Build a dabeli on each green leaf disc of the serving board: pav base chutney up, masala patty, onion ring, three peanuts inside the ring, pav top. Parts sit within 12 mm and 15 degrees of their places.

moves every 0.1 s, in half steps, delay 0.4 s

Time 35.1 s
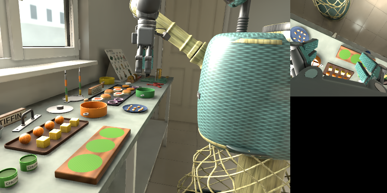C514 R501524441500600499493499400112e494456560

hold
B499500506
B496500520
R502500498 B492500538
B489499552
R502500496 B487499559
B488499556
B490500547
B493500531
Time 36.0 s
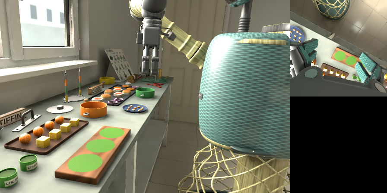C514 R510524429500600499503499400112e491456547

B497500514
R499498504
R497500504
hold
hold
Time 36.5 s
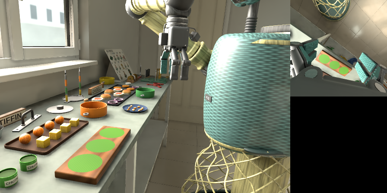C514 R524524414500600499517500401112e488456528

hold
R498500502
R484500509500506500500
R465498519502512500500
R444498533502520500500
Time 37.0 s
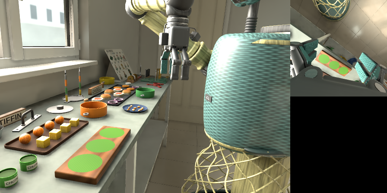C514 R524524414500600499517499401112e488456528

R427498546500526500460
R412496562500534500460
R403496574500542500460
R404496580500544500464
R411496584500544500500
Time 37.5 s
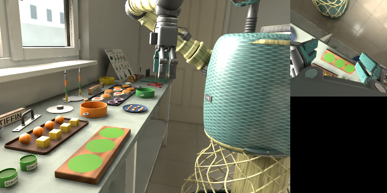C514 R512523421500600500503500400112e487457538

R419496585502546502500
R425496587502546502500
R431500588502546500500
R432506590502544500500
R436518591502544502500
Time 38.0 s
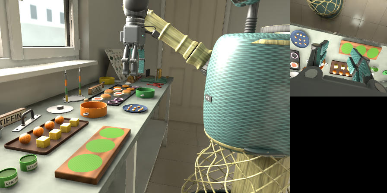C514 R487523443500600499463500407067e488459563

R442532592502546502500
R444548595500546500500
R443558597500544500500
R447562599502544500500
R449562600502546502500
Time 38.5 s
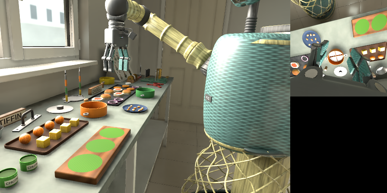C514 R470527468500600500427500431067e494462585

R451562600502546502500
R450564602502544500500e522544570
R450564604502542500500
R450564602500540500500
R454558597500536502500
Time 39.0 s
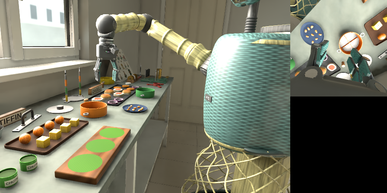C514 R456542492500600500407500464067e498469602

R458554587502532502500
R465544572502526500500
R472534557502520500500
R482524539502512500500
R487514524502508502500
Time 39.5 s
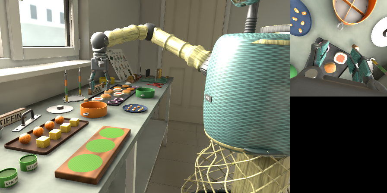C514 R443559520500600499400500501067e505481619

R494506511
hold
hold
hold
hold
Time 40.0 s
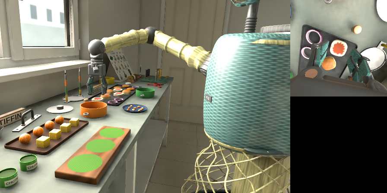C514 R437567532500600500401500515067e508486626

hold
hold
hold
R501498496
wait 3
R502518500
R502538498
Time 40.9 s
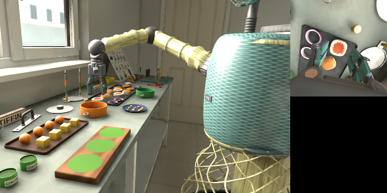C514 R437566532500600500401500515067e508486626

R500544498
R500534500
R502520500
R502510498
hold
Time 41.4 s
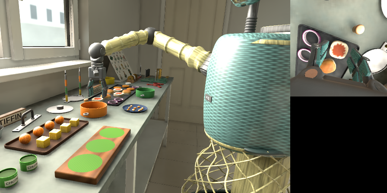C514 R438572532500600500401500515067e508487625

hold
R500498500500500500478
hold
hold
hold
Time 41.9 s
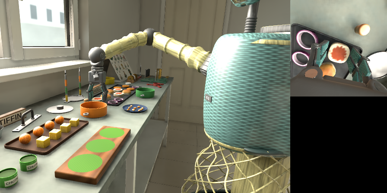C514 R438576532500600500401500515067e507489625

hold
hold
hold
R500484500e502502502
R500464498
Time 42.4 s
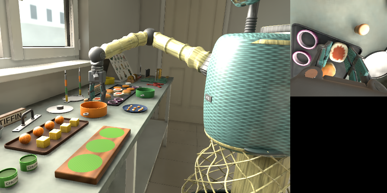C514 R438575532500600500401500515048e507489625

R502438490
R504420480
R508410463
R511412447
R513424427
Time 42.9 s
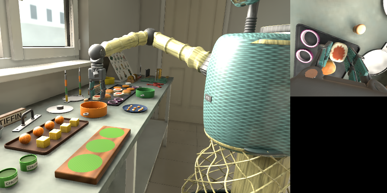C514 R438568531500600500401500515047e508487625

R516440413500502498500
R517462399
R518482393e460474428
R522496384e457478420
R523506378e455480409
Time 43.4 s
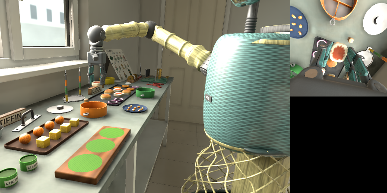C514 R441547516500600500401500516047e505475615

R522510372500502502500e457482403
R523510370
R524510372
R524508374
R522508372
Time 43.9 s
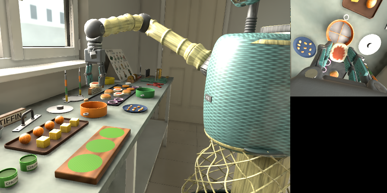C514 R445545488500600501401500516047e495469597

R522510372498502500500
R522510374
R523512378
R523520380
R521530380
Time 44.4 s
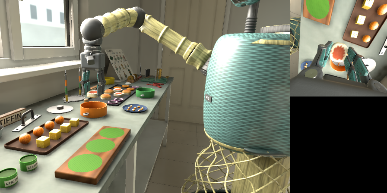C514 R452548449500600501402500517047e484465561

R521536380
R521538378498502502500
R521538378
R521536380
R519534388
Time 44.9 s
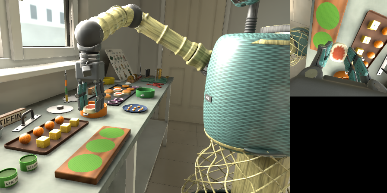C514 R457553419501600501402500518047e481467536

R517530399
R513526417
R510520433500502502500
R505514454
R504508470
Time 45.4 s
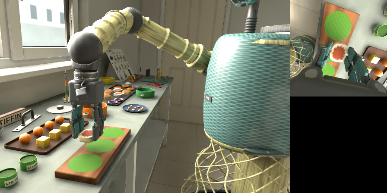C514 R464564385501600500402501519047e483478499

R500502488
R498500498
hold
hold
hold
